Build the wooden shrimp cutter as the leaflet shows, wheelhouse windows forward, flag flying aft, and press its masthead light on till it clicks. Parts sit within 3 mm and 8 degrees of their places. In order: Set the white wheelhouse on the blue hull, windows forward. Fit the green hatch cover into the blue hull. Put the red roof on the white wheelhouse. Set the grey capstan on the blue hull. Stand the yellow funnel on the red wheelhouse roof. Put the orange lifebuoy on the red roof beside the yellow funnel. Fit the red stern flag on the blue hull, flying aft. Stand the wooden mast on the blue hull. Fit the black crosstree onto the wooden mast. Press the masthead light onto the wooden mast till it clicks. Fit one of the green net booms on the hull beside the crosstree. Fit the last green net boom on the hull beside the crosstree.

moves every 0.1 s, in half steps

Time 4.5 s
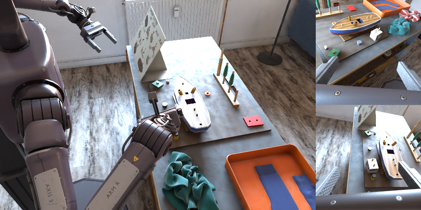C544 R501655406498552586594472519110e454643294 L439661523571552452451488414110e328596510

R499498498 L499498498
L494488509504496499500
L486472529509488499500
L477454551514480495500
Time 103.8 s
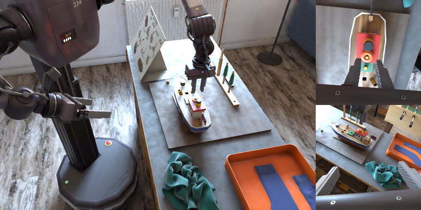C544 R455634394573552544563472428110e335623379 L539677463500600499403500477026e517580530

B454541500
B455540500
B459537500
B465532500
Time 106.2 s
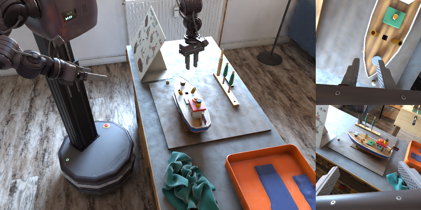C544 R447634432573552544563472428110e326623416 L539682509506599488414499450032e507585580

L530516533489466491500
L531516534488466489500
L531516534488468489500
L531516534490468490500
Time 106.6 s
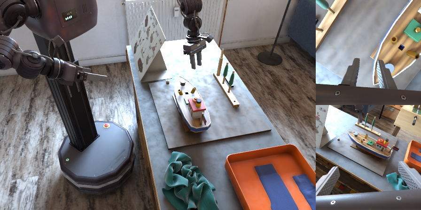C544 R446634432573552544563472428110e326623416 L546686516517597482429499430032e504588590

L533516533490466490500
L533516533491466487500
L531516534492468486500
L530514535494468487500
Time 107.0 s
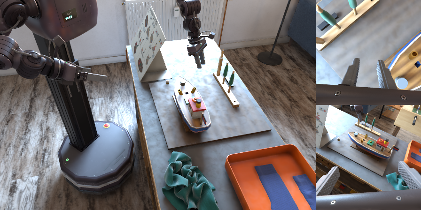C544 R447634432573552544563472428110e326623416 L554690523530594482449500414032e501591595

L533514536494468487500
L533516536492468486500e497504507
L533516536494466485500
L531514537497466485500
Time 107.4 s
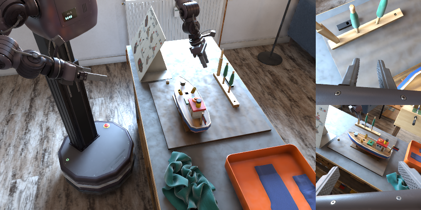C544 R447634432573552544563472428110e326623416 L561694531544589487472499404032e500593598

L529516538498468487500
L531514537498468487500
L532514539498468484500
L529514538500468483500
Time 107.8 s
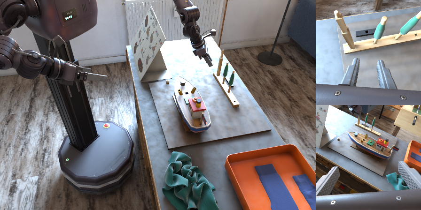C544 R447634432573552544563472428110e326623416 L569697539555584498497499400032e501596597

L528516536500468486500
L527514532501472487500
L525514529503478490500
L519516521501484494500
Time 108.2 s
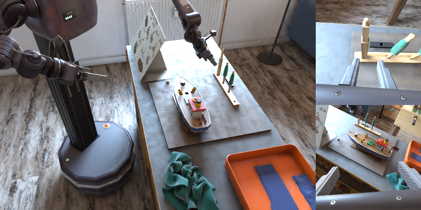C544 R447634432573552544563472428110e326623416 L575701546562578511518500402032e503599592

L515514514499490496500
L507506507500496497500
hold
hold
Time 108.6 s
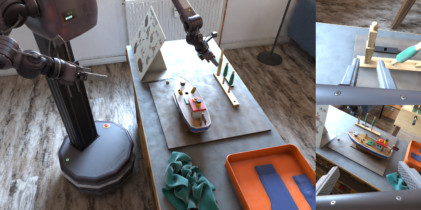C544 R447634432573552544563472428110e326623416 L577703548563577514523499403032e503600590

hold
hold
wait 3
L511514502
L523530506
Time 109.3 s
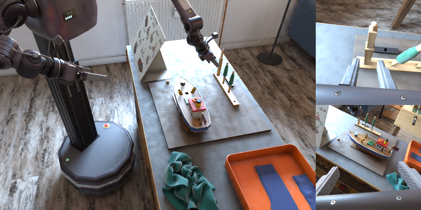C544 R446634432573552544563472428110e326623416 L579706548562577514522499403032e504601589

L527536508
L525534507502500499468
L519524506e507516471
L512514504e506508477
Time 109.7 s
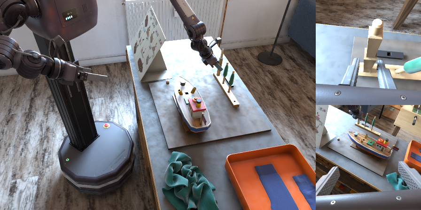C544 R447634432573552544563472428110e326623416 L585713550563576515523500403026e505605583

L506504501
L498500501
hold
hold
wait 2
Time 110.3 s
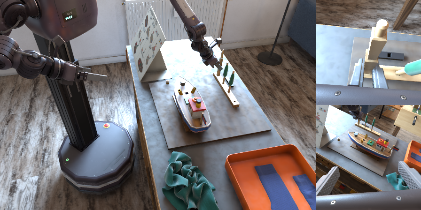C544 R447634432573552544563472428110e326623416 L585713550563576515523500403013e505606582

L498486501
L498470501
L498460501
L498458501
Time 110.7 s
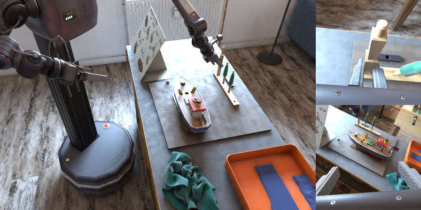C544 R447634432573552544563472428110e326623416 L585707550563576515522500403013e505603584

L498462501
L498470501
L500482500
L498492501
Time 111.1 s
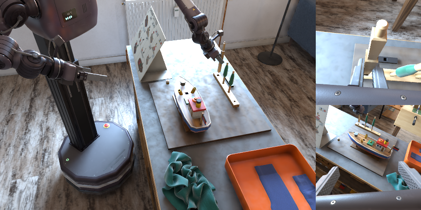C544 R447634432573552544563472428110e326623416 L585702550563576515522500403013e505600587

hold
hold
L479490483
L459482465
L439472448
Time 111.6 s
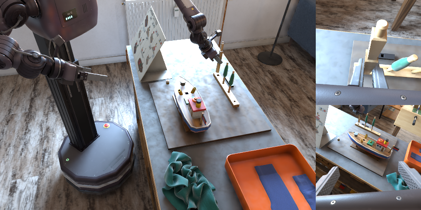C544 R447634432573552544563472428110e326623416 L581700546563576514522500403013e504600588

L425468435e508490487
L422466430e510492473
L421466429e512496462
L421470429e515502455
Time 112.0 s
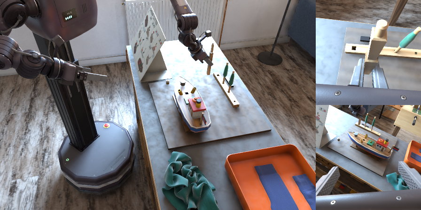C544 R446634432573552544563472428110e326623416 L565693531563576514522500403013e506598584

L422472428e517504444
L425474425e517506430
L429476420500500500500e512504413
L432482413e511494397
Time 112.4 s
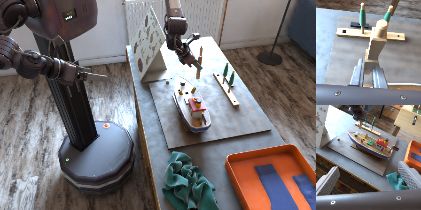C544 R447634432573552544563472428110e326623416 L549687514563576514522500402013e509598570

L439486413e503478383
L450492422e498470389
L461498437e488470403
L472506456e485480427
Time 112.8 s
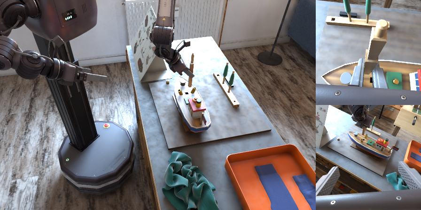C544 R446634431573552544563472428110e326623416 L538686497563576514522500402013e508593547

L479512471e488490445
L490518485e490498465
L495522496e494500475
L498514501
